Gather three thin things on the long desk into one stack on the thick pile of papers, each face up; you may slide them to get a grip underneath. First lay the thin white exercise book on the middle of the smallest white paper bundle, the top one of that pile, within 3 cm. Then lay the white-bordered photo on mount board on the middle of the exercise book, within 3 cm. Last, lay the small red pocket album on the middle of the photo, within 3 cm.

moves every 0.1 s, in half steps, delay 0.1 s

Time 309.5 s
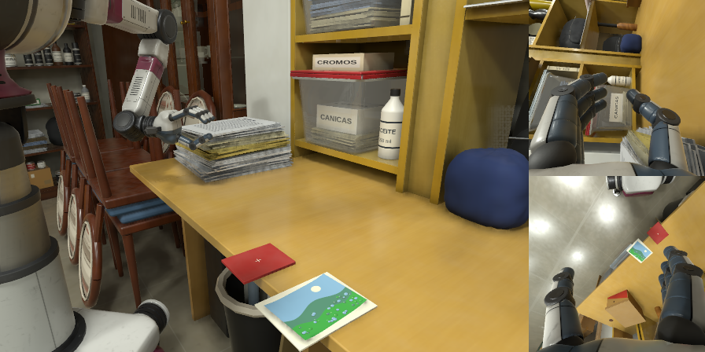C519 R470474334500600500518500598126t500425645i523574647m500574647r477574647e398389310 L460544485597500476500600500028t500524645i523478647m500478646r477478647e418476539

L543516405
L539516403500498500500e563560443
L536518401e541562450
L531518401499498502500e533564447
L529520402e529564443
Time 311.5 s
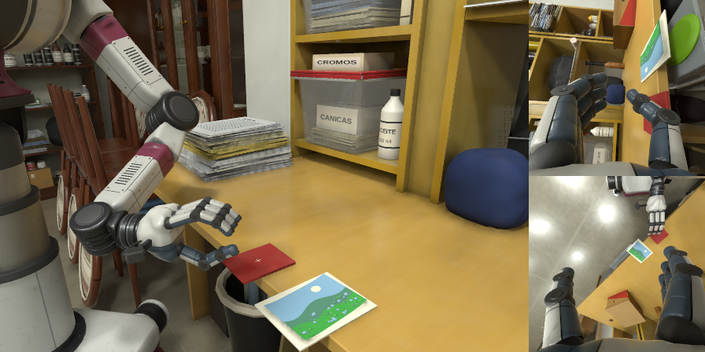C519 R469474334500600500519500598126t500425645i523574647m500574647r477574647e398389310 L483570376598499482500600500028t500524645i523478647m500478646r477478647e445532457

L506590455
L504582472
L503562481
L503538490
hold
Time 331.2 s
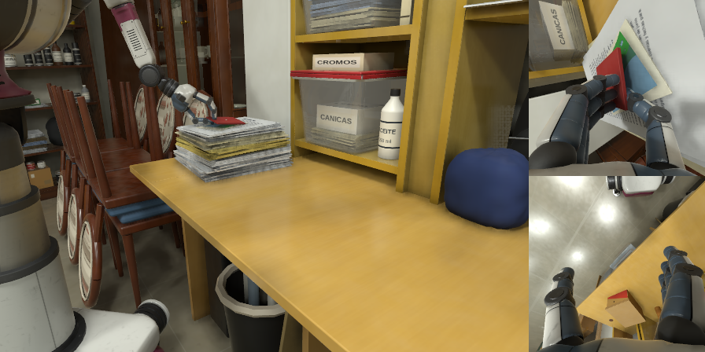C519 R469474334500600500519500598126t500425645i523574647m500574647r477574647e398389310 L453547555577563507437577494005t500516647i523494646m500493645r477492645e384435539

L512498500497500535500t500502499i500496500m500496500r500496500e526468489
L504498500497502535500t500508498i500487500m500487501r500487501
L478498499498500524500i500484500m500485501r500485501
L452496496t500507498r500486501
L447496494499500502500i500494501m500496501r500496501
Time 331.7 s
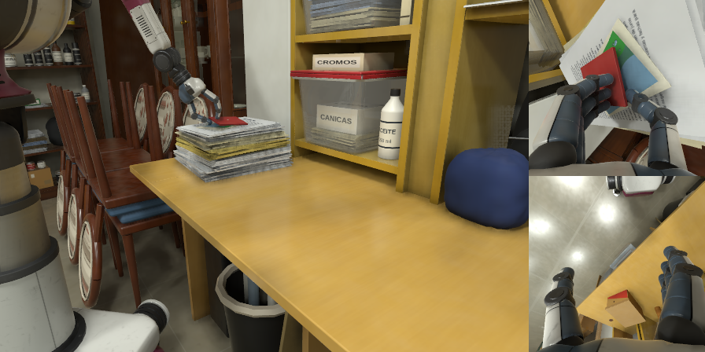C519 R470474334500600500519500598126t500425645i523574647m500574647r477574647e398389310 L453547555556583505418556492023t500522645i523483646m500482646r477481646e389427536

L457496495t500501500i500500501r500502501
L476498498t500498500
hold
hold
hold
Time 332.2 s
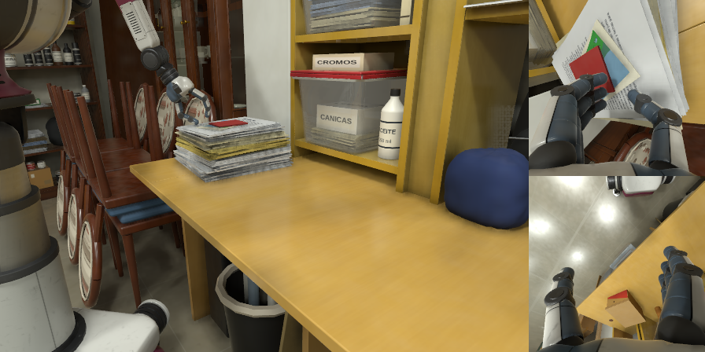C519 R469474334500600500519500598126t500425645i523574647m500574647r477574647e398389310 L444546554556583505417556492030t500525644i523478647m500478647r477478647e387424534

L507502479
L515502456
L521502436e503498499
L523504433e552486496
L519514456e556496501
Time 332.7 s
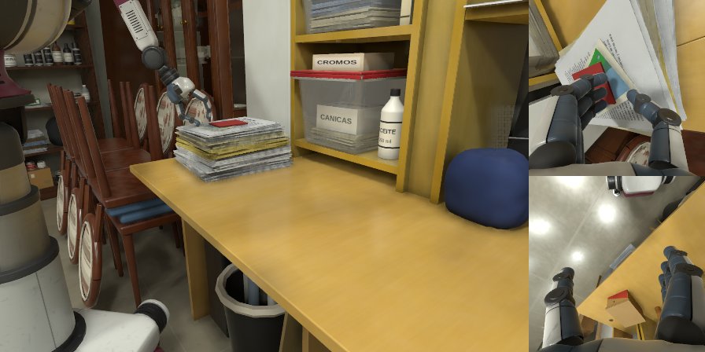C519 R469474334500600500519500598126t500425645i523574647m500574647r477574647e398389310 L446546546556583505418556492029t500524644i523478647m500478647r477478647e385424534

L517522486e535512507
L518516510
L523510520t500503502
L528508524t500505503
L524504522t500507504
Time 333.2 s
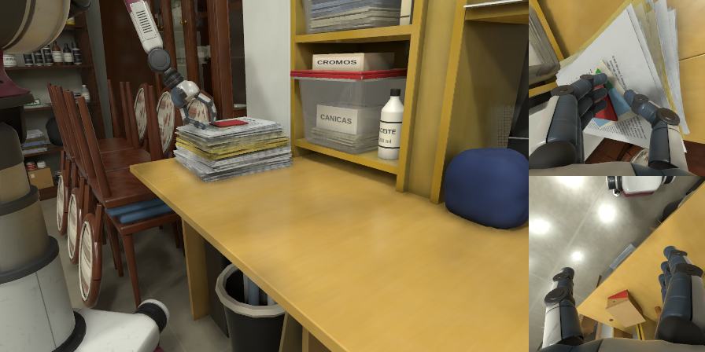C519 R469474334500600500519500598126t500425645i523574647m500574647r477574647e398389310 L451549542555583505417555492023t500519643i523478647m500478647r477478647e393425535

L510490510t500509504
L496478498t500510504
L490468492t500508502
L490466492t500501500
L495478497t500498499
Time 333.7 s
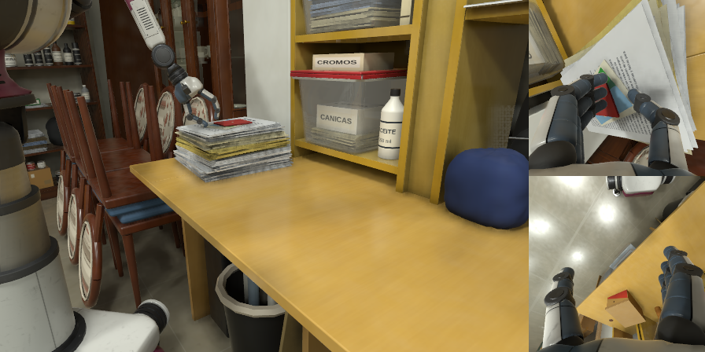C519 R469474335500600500519500598126t500425645i523574647m500574647r477574647e398389310 L453545543555583505417555492031t500526646i523478647m500478647r477478647e390423534

L498494499
Lt500497499
hold
L501496498t500503499i500496500m500497500r500496500
L510484485t500512500i500488500m500488500r500488500
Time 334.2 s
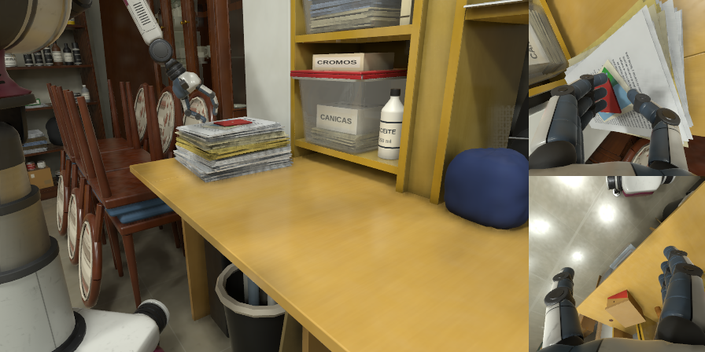C519 R469474334500600500519500598126t500425645i523574647m500574647r477574647e398389310 L452542543555583505417556492029t500524645i523478647m500478647r477478647e387421533

L521468470t500520500i500480500m500480500r500480500
L533452452i500482500r500482500
L541440442
L535448448
L526464462
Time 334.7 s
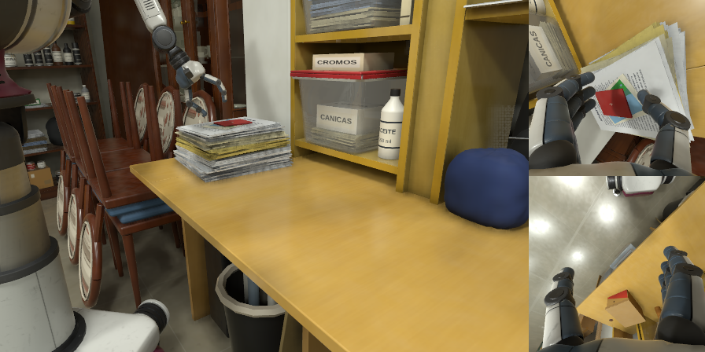C519 R469474334500600500519500598126t500425645i523574647m500574647r477574647e398389310 L458532534555583505417556492065t500542645i523459647m500459647r477459647e396410525

L513482480
hold
hold
hold
hold
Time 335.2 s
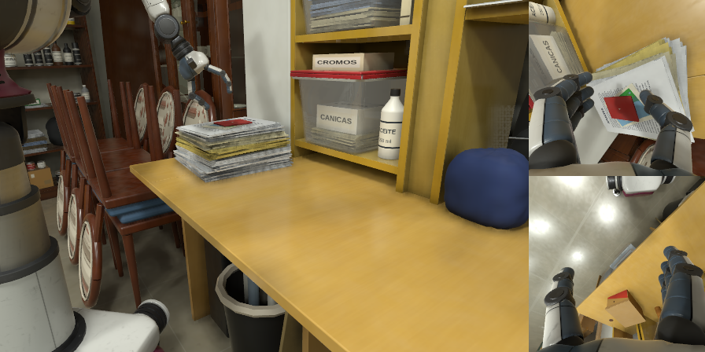C519 R469474334500600500519500598126t500425645i523574647m500574647r477574647e398389310 L462527528555583505417556492068t500544645i523457647m500458647r477457647e399405521

hold
L501500503
hold
hold
hold
hold
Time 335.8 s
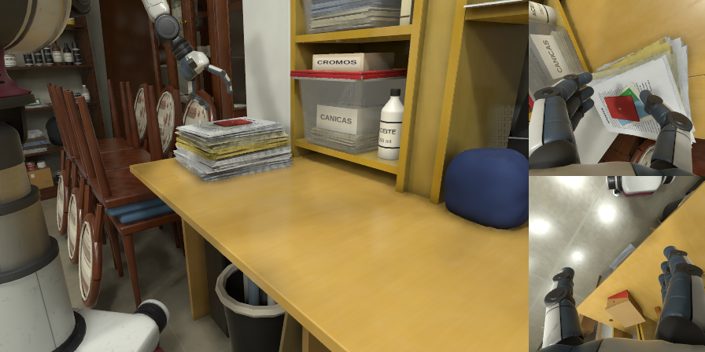C519 R469474334500600500519500598126t500425645i523574647m500574647r477574647e398389310 L462527529555583505417556492068t500544645i523457647m500458647r477457647e398406521

hold
hold
hold
hold
hold
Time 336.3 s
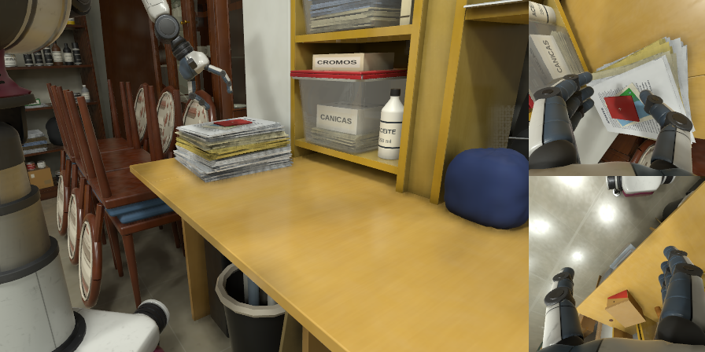C519 R469474334500600500519500598126t500425645i523574647m500574647r477574647e398389310 L462527529555583505417556492068t500544645i523457647m500458647r477457647e398406521

done
